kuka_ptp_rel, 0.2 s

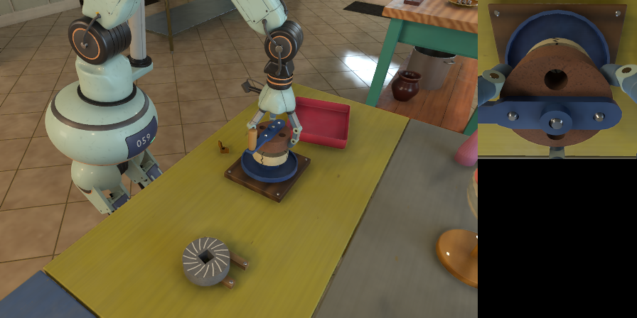R joints -5 25 105 -1 42 -46, 465 42 124, -1 0 -100, 62 79 -1, 91, tips 0 -55 147, 47 26 147, -45 25 147. Torso joints 269. Base. Camera 679 -655 638, -31 70 -64, 90 43 3

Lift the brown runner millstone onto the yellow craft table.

PTP_REL {A1 -0.01, A2 -2.88, A3 -1.13, A4 0.07, A5 4.04, A6 -0.10}
GRIP(76.2)
